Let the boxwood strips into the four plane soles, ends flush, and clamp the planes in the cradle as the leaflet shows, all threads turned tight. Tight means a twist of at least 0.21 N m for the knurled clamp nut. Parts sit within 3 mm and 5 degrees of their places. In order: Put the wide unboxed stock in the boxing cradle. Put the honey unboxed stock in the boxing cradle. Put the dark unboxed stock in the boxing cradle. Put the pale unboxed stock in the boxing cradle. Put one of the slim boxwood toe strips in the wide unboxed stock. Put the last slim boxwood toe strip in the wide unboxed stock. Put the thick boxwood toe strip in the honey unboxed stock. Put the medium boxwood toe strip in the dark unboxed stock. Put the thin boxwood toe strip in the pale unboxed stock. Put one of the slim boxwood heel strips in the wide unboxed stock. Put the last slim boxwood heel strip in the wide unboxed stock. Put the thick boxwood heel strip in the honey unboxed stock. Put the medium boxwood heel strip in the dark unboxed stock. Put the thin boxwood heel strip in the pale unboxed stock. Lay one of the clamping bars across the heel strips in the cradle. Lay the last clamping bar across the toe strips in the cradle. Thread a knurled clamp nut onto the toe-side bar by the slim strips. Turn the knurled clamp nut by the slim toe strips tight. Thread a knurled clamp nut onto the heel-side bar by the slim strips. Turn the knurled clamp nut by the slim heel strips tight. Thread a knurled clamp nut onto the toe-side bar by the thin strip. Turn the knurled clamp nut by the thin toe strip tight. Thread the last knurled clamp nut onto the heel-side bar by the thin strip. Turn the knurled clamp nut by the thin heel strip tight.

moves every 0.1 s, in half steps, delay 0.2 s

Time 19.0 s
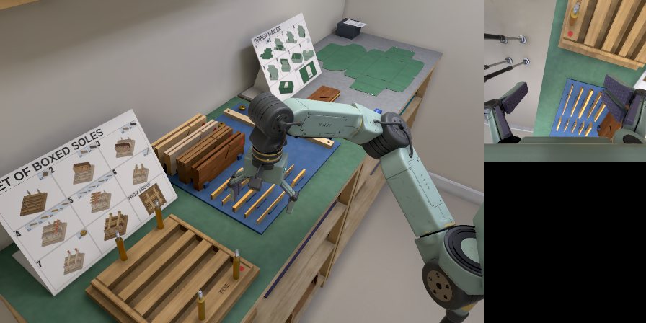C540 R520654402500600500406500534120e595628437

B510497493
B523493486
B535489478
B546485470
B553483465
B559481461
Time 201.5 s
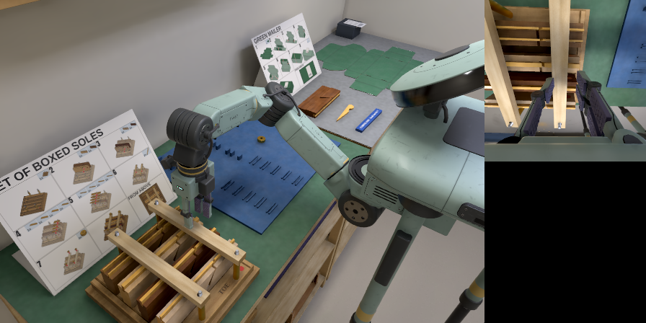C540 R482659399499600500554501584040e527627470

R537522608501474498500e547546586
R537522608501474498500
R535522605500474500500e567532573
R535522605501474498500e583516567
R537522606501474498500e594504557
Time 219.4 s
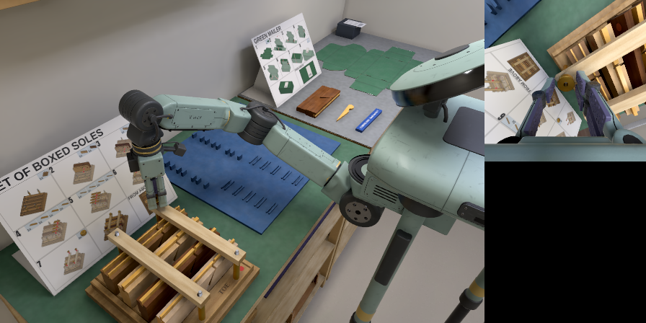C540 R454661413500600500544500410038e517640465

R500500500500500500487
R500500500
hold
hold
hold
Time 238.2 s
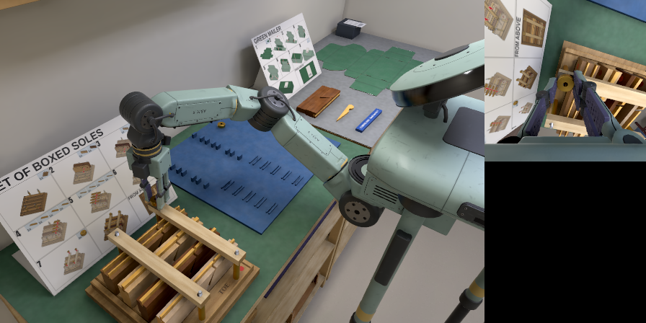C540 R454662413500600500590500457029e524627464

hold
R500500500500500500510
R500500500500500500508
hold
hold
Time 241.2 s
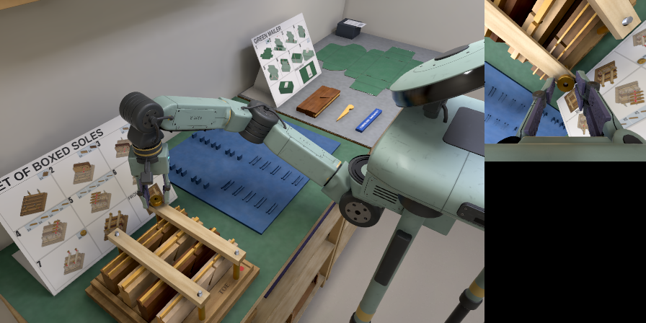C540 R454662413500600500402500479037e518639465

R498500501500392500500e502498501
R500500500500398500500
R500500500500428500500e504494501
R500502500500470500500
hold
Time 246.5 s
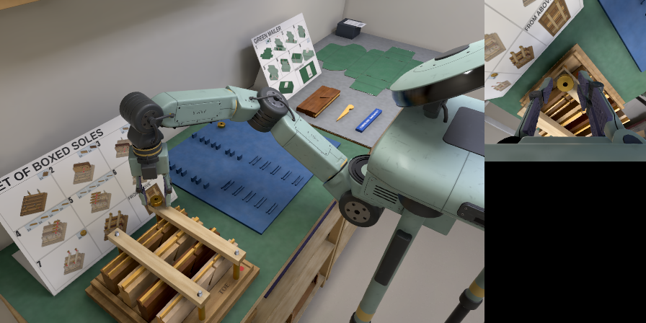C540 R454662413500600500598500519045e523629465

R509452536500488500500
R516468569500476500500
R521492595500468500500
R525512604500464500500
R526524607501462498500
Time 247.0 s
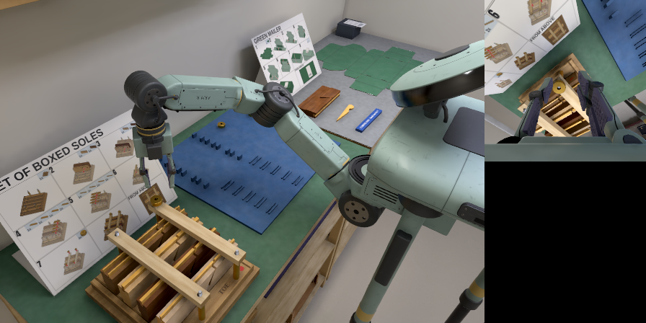C540 R456653423500600500595500530045e526626467

R526526607501462498500
R526524607501462498500
R526524607500462500500
R526526609500462500500e544536560
R524526606501464498500
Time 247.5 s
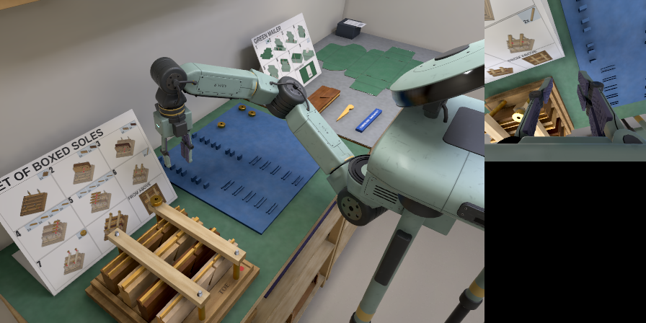C540 R463659451500600500579500561045e538631486

R524526606501464498500
R526524609500462500500
R526524607502462501500e551506533
R526526607502462499500e551502527
R526524609501462498500
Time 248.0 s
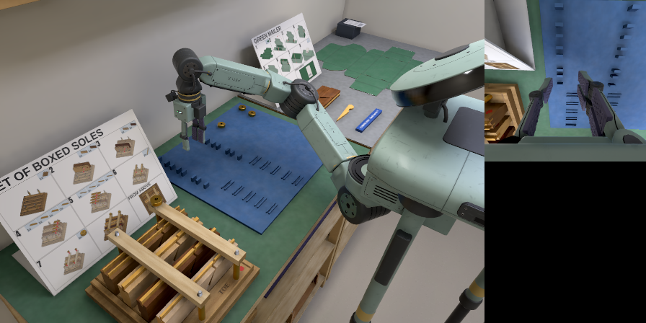C540 R470666480500600499554501584045e550640500

R526524607500462500500
R526524607500462500500e543504518
R526524607502462501500e536500514
R526524607502462501500e525510513
R524526606500462500500
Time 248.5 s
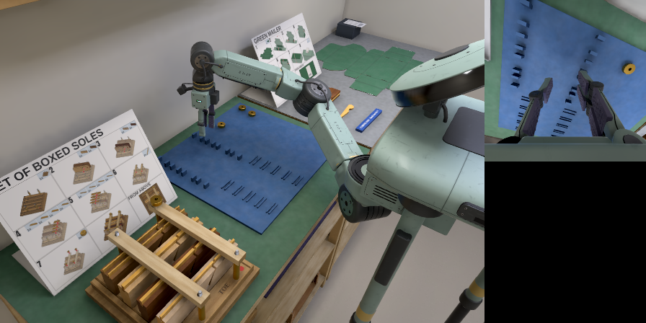C540 R477673509500600499522501598045e561642506

R526526609500462500500
R525524604502462501500
R523524598502464501500
R518522584502470501500
R514526562502478501500
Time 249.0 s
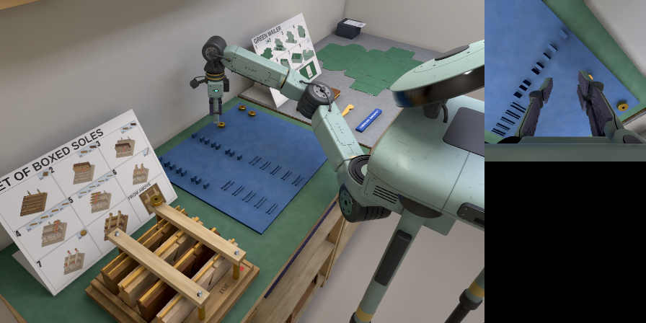C540 R484679537500600499487501599045e565646509

R508530538502486501500
R503528519
R498520506
R498510499
R501504498
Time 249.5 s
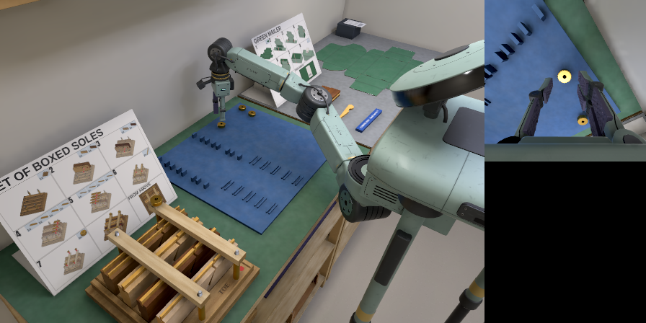C540 R487686549500600500473500596045e565650510

hold
hold
R500500500500498500500
hold
hold
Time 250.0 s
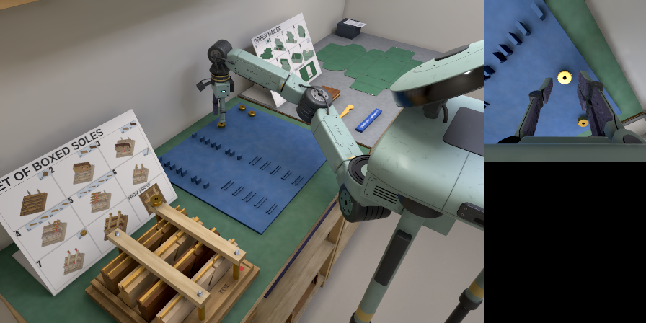C540 R487687549500600500473500596045e565651510

R502512501
R502522499
R504528499
R502524501
R502520501
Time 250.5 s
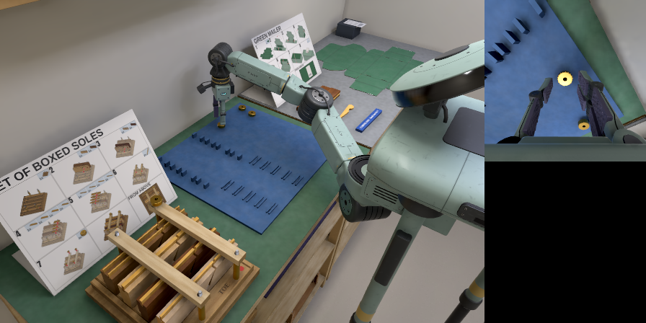C540 R487690548500600500473500596045e566652511

R500518500
R500516500
R500512500
R500508500
R500504500
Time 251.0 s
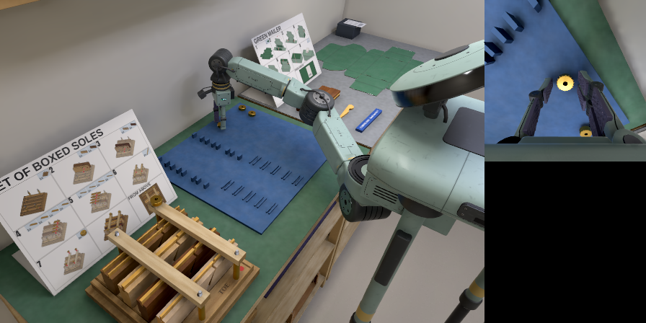C540 R488695548500600500473500596045e568655512

hold
R500500500500500500475
hold
hold
hold
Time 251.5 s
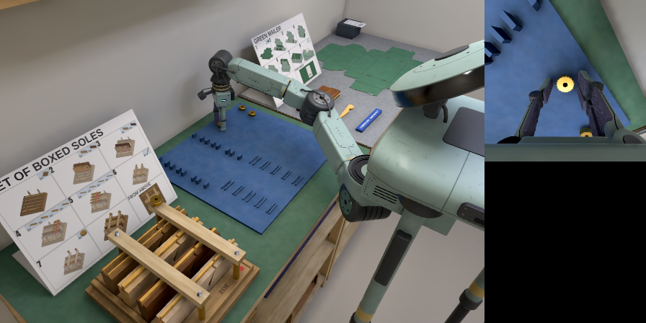C540 R488696548500600500473500596044e568655512

hold
hold
hold
hold
R501478498
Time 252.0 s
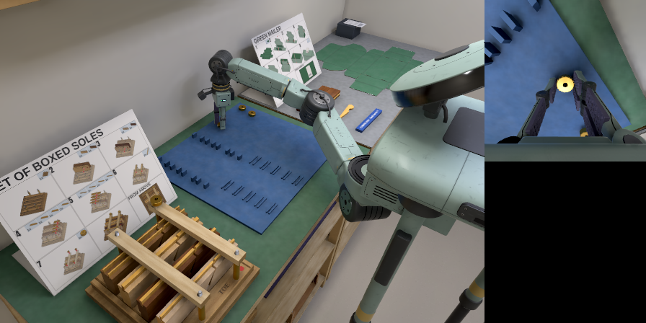C540 R488696548500600500473500596029e568655512

R498458491500498500500
R490444462500490500500
R484446431500482500500
R478452407500474500500e505464491
R478464400499472498500e499462487
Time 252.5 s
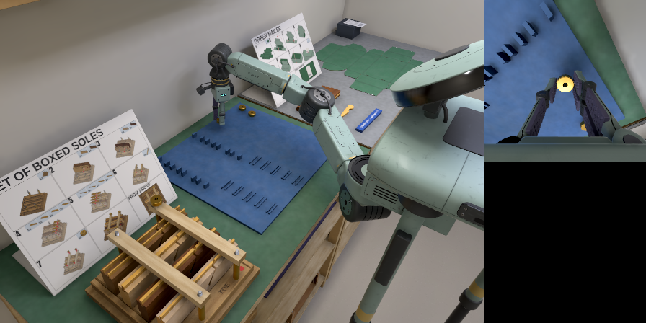C540 R486688543500600500468500595028e567652511

R475470396499472498500
R474472393498472499500
R475472396498470499500
R476470394498470499500
R476470398498472499500
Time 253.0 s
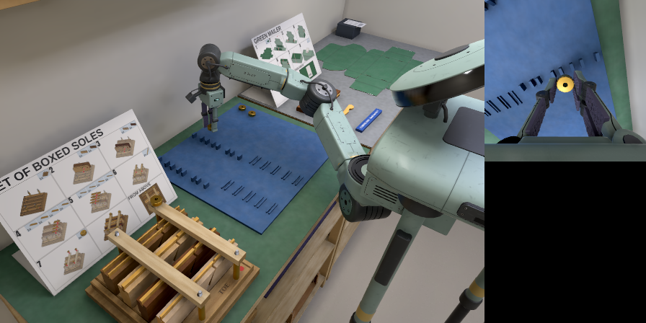C540 R480678516500600500445500584028e567644509

R474470393498472499500
R475472396500472500500
R475472396500472500500
R476472398498472501500
R475470396498470499500
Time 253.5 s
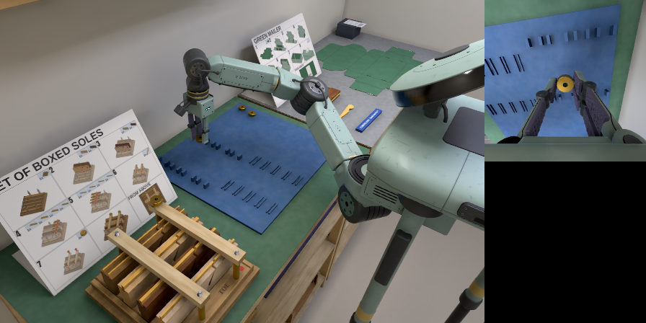C540 R474671489500600501425500567028e559639504

R476470398500472500500
R474470397500472500500
R475472396499472502500
R476472398498472499500
R474472397498472499500
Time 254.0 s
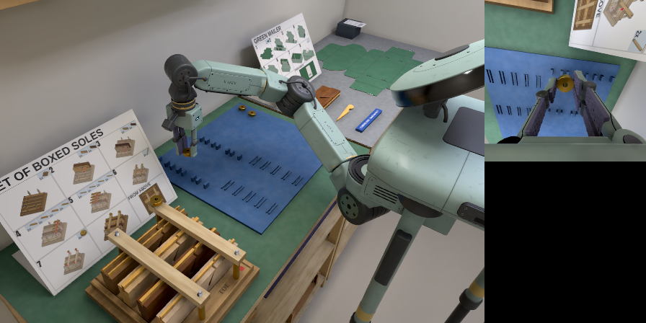C540 R467663461500600501411500545028e546635495

R473472395500472500500
R471474396499472502500
R467476395499470502500
R463482401499470502500
R457486399499470502500
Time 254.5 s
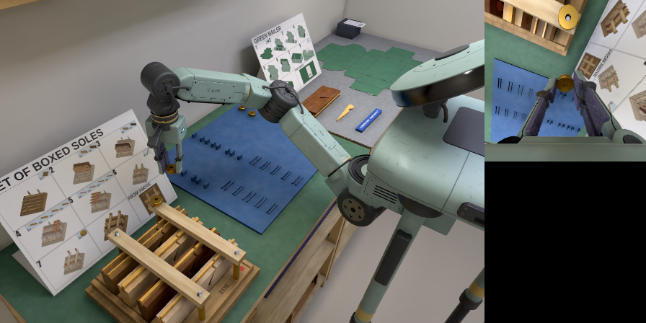C540 R460656434501600500402500520028e532631479

R453490400499472504500
R449494401501472504500
R447496406501472504500
R445498408498472506500
R447500415498474506500
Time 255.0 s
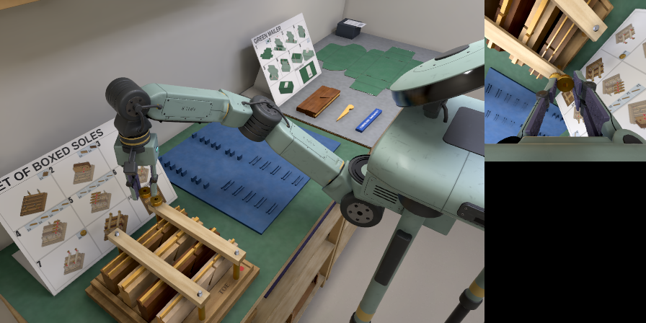C540 R446653405499600500400499491028e516630449

R454504427501478504500
R467512447502484501500
R478522467501490498500
R487524486501496498500
R494520498501498498500
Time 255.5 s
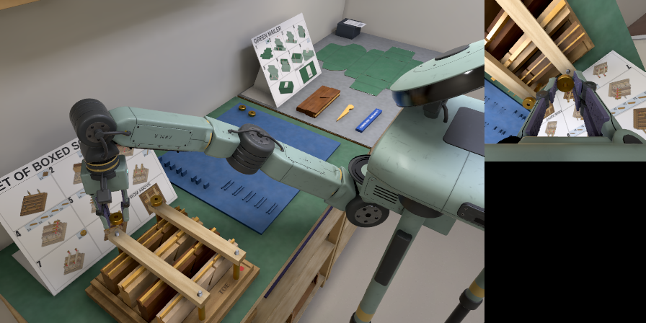C540 R437654388499600499404499474028e512632425

R500510500501500498500
R500504500
hold
hold
hold
hold
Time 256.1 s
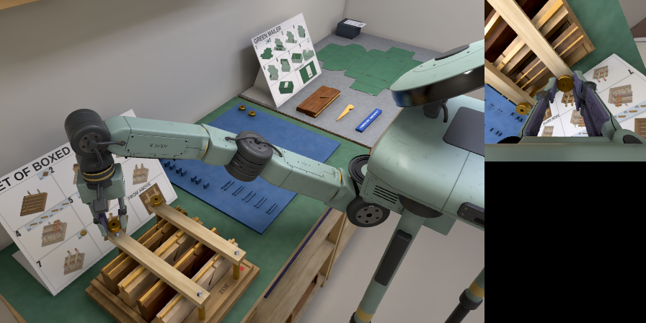C540 R436658387500600500404500473028e511634421

hold
R502500501
R502504499
R502508499500498500500
R502510499
R502510501
R502510501
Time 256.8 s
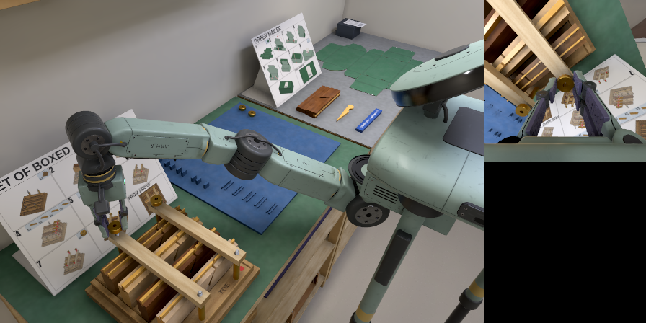C540 R436659387500600500404500472028e510635423

R500510500
R500512500
hold
R500500500
hold
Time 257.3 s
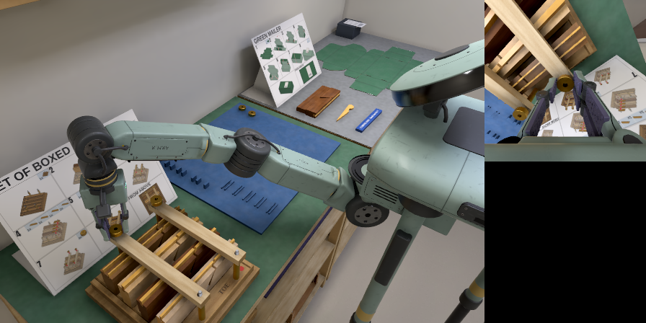C540 R436661387500600500404500472028e510636426

hold
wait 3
R499500502500506500500
R499500502500538500500
R499502502500574500500
R500502500500592500500
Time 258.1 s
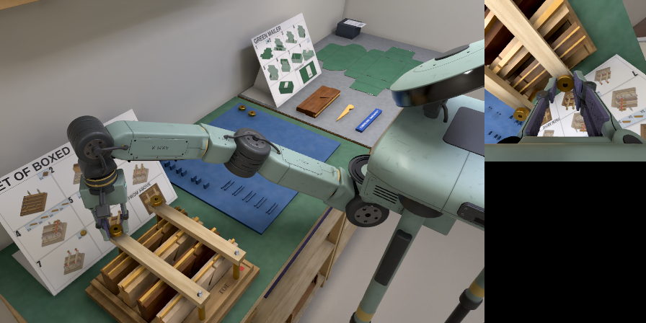C540 R436661387500600500403500476028e510636426

R500504500500596500500
R500504500500594500500
R500502500501594498500
R500502500501594498500
R500504500500594500500
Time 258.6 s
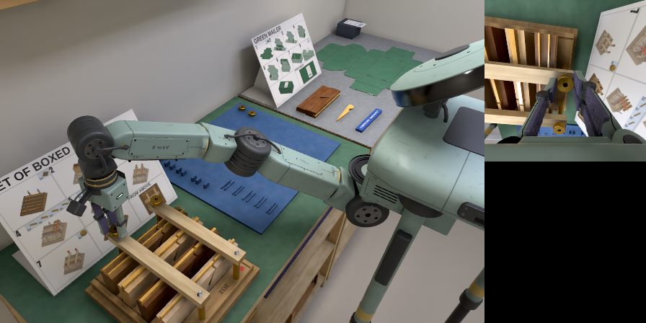C540 R436661387500600500417500556028e510635426

R500504500500596500500
R500502500500596500500
R500502500500594500500
R500502500500594500500
R500502500500594500500
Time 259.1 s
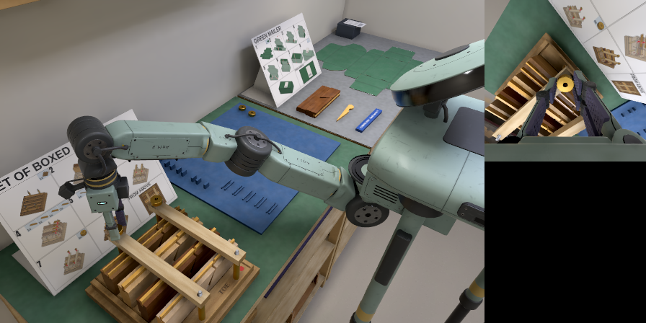C540 R436661387500600500489500599028e510635426

R500502500500596500500
R500502500500594500500
R500504500500594500500
R500502500500596500500
R500502500500594500500
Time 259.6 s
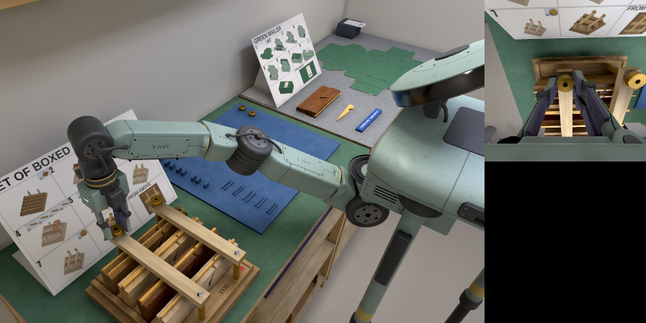C540 R436661387500600500568500573028e511634426

R500502500500596500500
R499502502500596500500
R499502502500594500500
R499502502500596500500
R499502502500594500500
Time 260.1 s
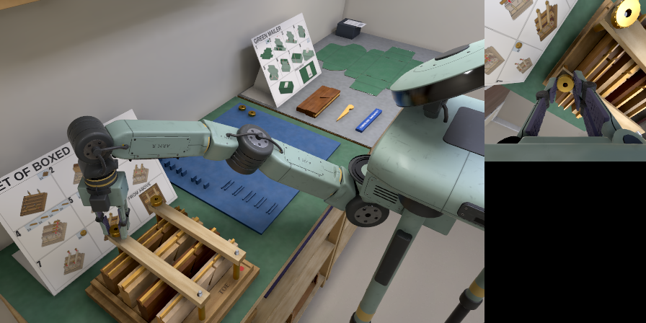C540 R436661387500600500600500496028e511633426

R499502502500592500500
R499502502500564500500
R499502502500528500500
hold
hold
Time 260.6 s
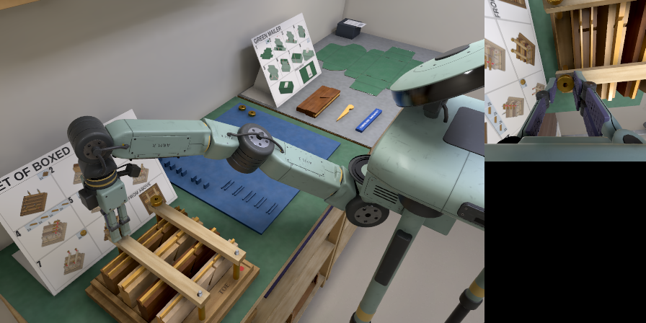C540 R436662387500600500573500432028e511632426

R500500500500500500500
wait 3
R500500500500500500510
R500500500500500500509
hold
hold
R500500500500488500500
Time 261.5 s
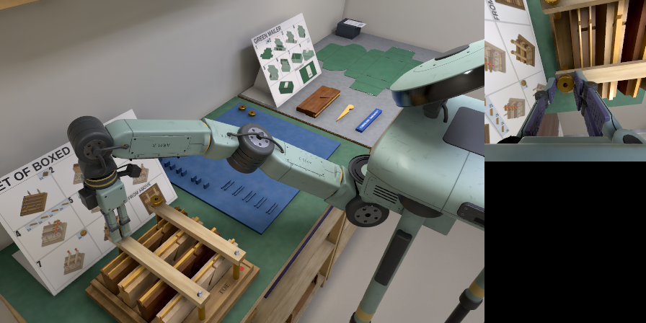C540 R436662387500600500572500431034e511632426

R500502500500448500500
R498502501500408500500
R498502501500388500500
R500500500500386500500
R501500498500388500500
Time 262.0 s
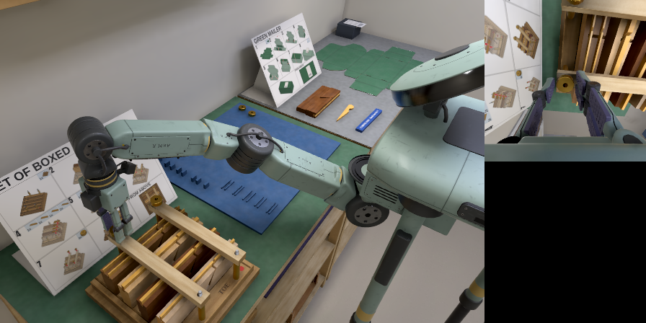C540 R436662387500600500591500460038e511633426

R501500498500386500500
R501500498500386500500
R500500500500386500500
R500500500500386500500
R500500500500386500500
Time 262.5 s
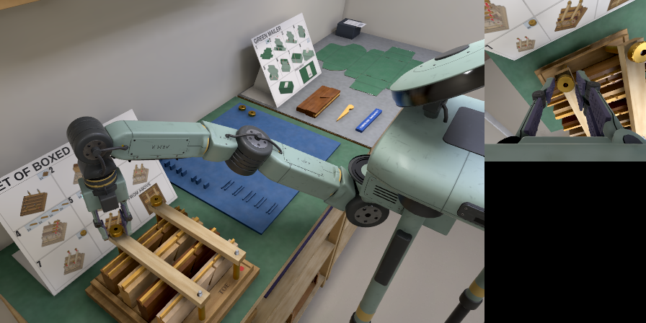C540 R436662387500600500581500559038e511634426

R500498500500386500500
R502498501500384500500
R502500501500386500500
R499500502500386500500
R500500500500384500500
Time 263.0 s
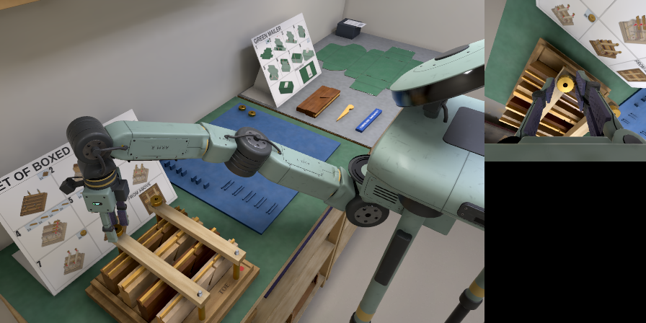C540 R436662387500600500490500599038e510635426

R501500498500384500500
R500500500500386500500
R500500500500386500500
R500500500500386500500
R500500500500386500500
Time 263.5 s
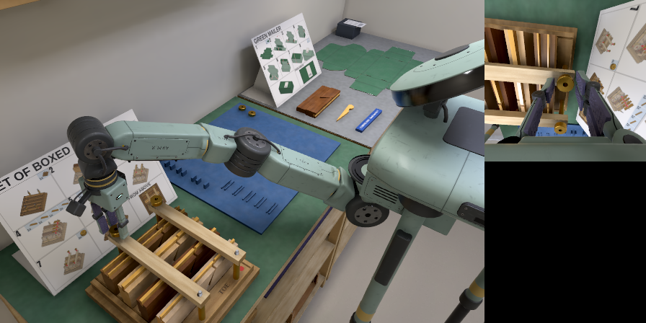C540 R436661387500600500409500541038e510636426

R499500502500384500500
R499500502500386500500
R500500500500384500500
R500498500500386500500
R500498500500384500500
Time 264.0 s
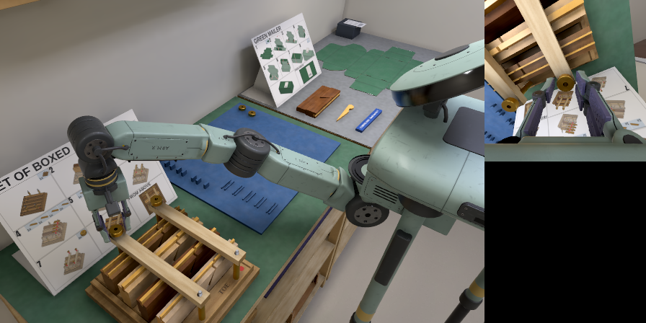C540 R436662387500600500419500442038e509636427

R500500500500386500500
R500500500500386500500
R500500500502396501500
R500500500502436501500
R500500500500476500500
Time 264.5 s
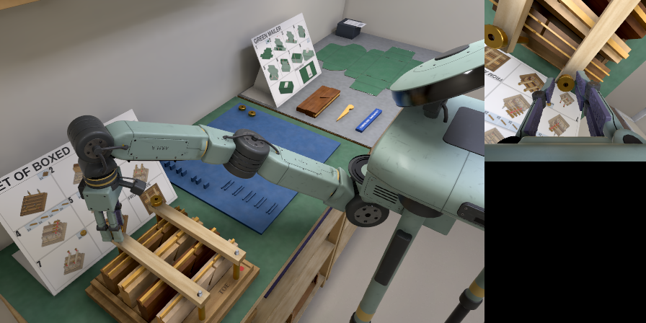C540 R436661387500600500509500400038e509637427

hold
R500500500500500500487
hold
hold
hold
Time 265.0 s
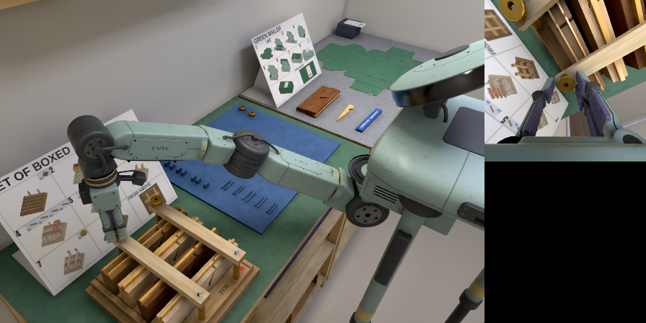C540 R436661387500600500537500407037e509637426

hold
hold
R499500502500512500493
R499500502500552500504
R499500502500592500500
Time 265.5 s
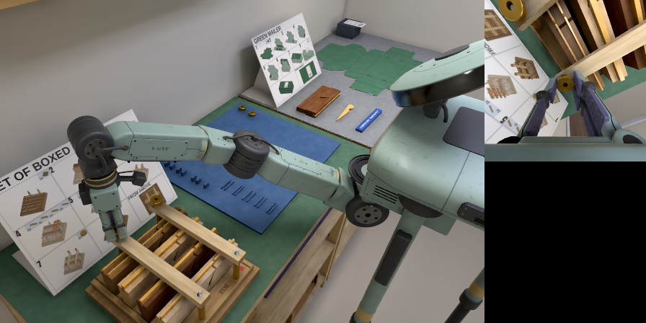C540 R436661387500600500537500407029e509637426

R499500502500610500500
R499500502500614500500
R499500502500616500500
R499500502500616500500
R499500502500614500500
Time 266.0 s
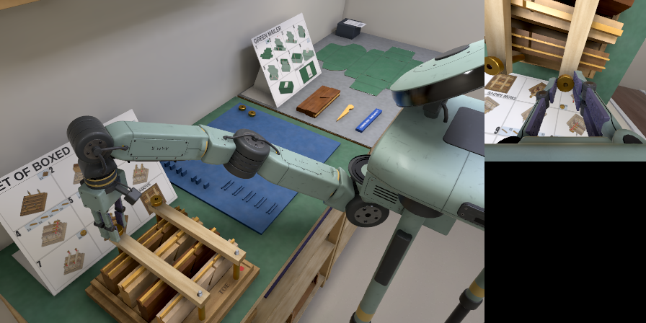C540 R436661387500600500454500411029e509636426

R499500502500616500500
R499500502502616501500
R499500502502616501500
R499500502500618500500
R499500502500616500500
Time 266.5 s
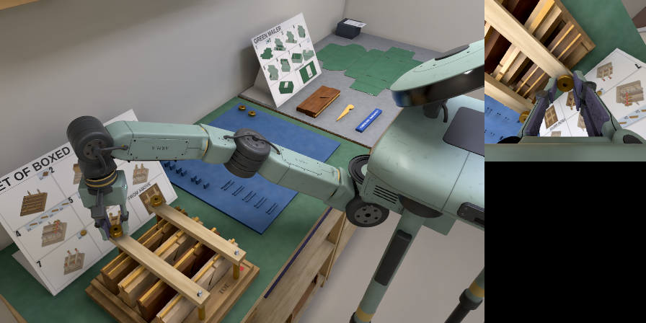C540 R436661387500600500400500496029e510636426

R500500500500616500500
R500500500502614501500
R500500500502614501500
R499500502500616500500
R499500502500616500500
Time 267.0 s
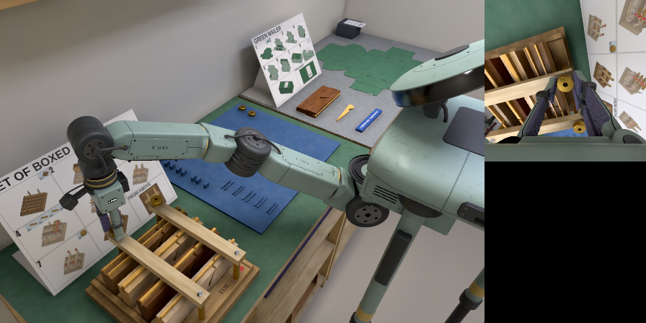C540 R436661387500600500446500584029e510635426

R499500502500614500500
R500500500500614500500
R500500500500614500500
R500500500500616500500
R500500500500614500500
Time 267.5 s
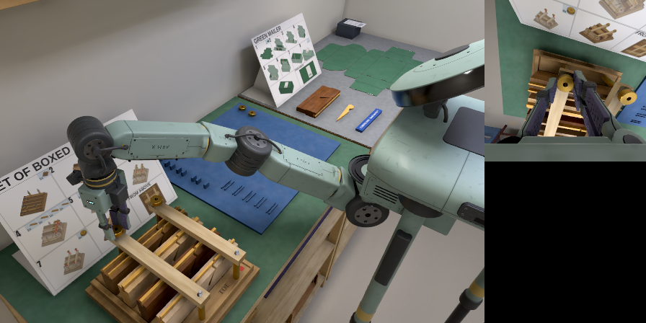C540 R436662387500600500546500589029e510634426

R500500500500614500500
R499500502500614500500
R499500502500614500500
R499500502500614500500
R499500502500614500500
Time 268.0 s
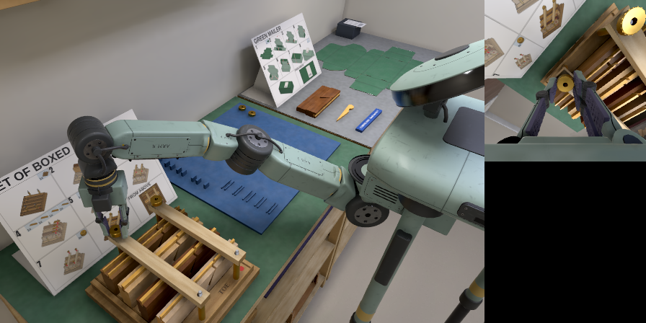C540 R436662387500600500600500505029e511634426

R500500500500604500500
R499500502500564500500
hold
hold
R499500502500500500510
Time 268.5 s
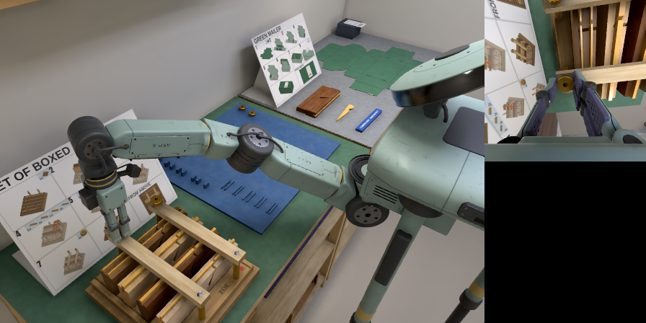C540 R436662387500600500573500431029e511633426

R500500500500500500508
hold
hold
R500500500
R498500499500470500500
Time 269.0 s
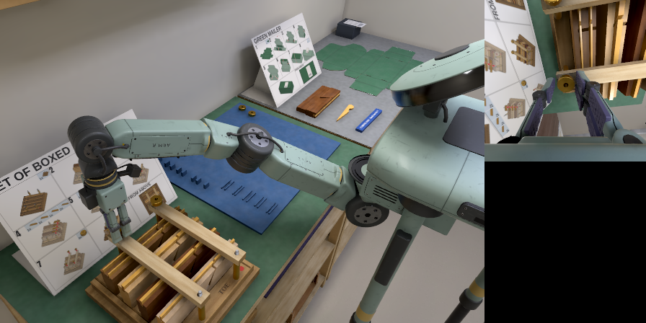C540 R436662387500600500573500431037e511633427

R498500499500426500500
R501500498500394500500
R500500500500386500500
R500500500500386500500
R501500498500386500500
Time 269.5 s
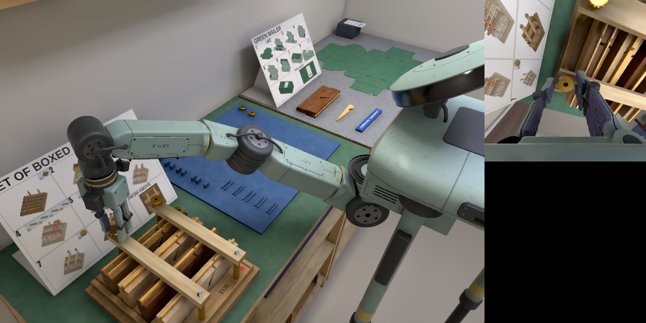C540 R436662387500600500598500480037e511633426

R501500498500386500500
R500500500500386500500
R500500500500386500500
R500500500500386500500
R500500500500388500500
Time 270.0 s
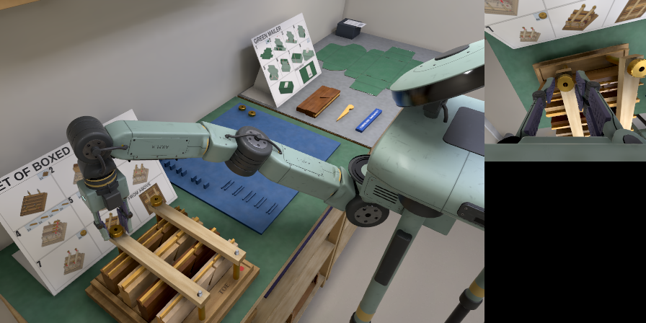C540 R436662387500600500566500575037e510634426

R500500500500386500500
R500500500500384500500
R502500501500384500500
R502500501500384500500
R499500502500384500500
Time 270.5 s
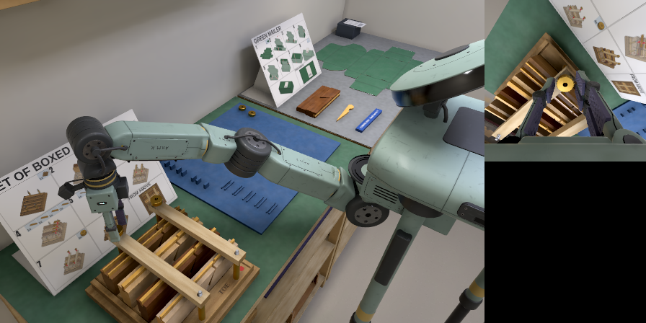C540 R436662387500600500470500595037e510635425

R500500500500386500500
R500502500500386500500
R500500500500388500500
R500500500500386500500
R500500500500388500500
